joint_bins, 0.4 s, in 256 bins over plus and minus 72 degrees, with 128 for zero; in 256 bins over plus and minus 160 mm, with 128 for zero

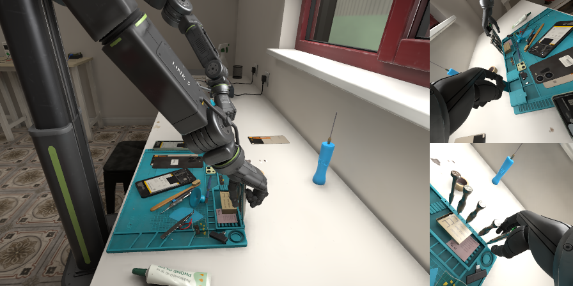R joints 12 69 -65 74 17 -6 66, 366 -488 830, -6 0 -100, 100 -3 -6, 24, tips 12 21 105, 20 58 106, 5 57 105, -8 34 56, -18 33 50. L joints 58 -2 -120 53 114 -18 -45, 421 -120 842, -6 0 -100, -13 99 1, 0, tips 28 -65 79, 24 -89 104, 5 -33 54, -8 -32 49, -18 -31 46. Torso joints 925. Base. Camera 189 -866 1180, 25 86 -45, 96 -26 2

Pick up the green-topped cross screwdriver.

128 131 128 132 129 127 128 79 128 128 128 128 128 128 128 128 128 128 128 128 128 128 128 128 128 128 128 128 128 128 0 128 128 128 128 128 128 128 128 128 128 128 128 128 128 128 128 128 128 128
